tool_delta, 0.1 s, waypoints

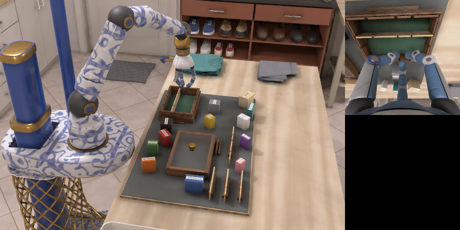R 54 918 1632, 5 100 -2, 68 -2 73, 16, tips 0 -16 146, 14 8 147, -14 8 147. Base. Camera 1038, 0 55 83, 100 0 0

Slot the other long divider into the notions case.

R439479503500501500501i500500500m500500500 B500500500
